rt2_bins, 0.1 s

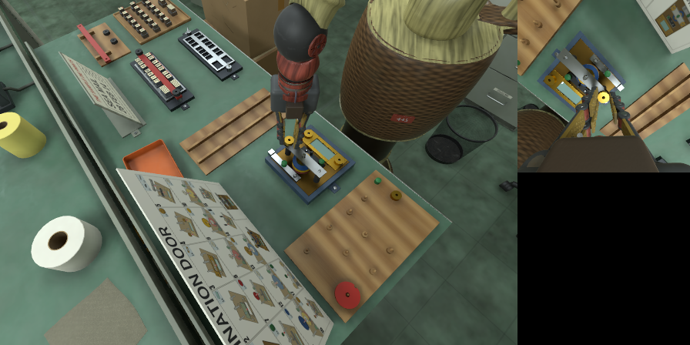R 403 -308 98, 0 0 -100, 21 -98 0, 22. Base. Camera 784 -268 635, -44 -15 -88, -24 97 -4

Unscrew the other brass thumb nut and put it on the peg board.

0 128 128 128 128 128 167 255 128 128 128
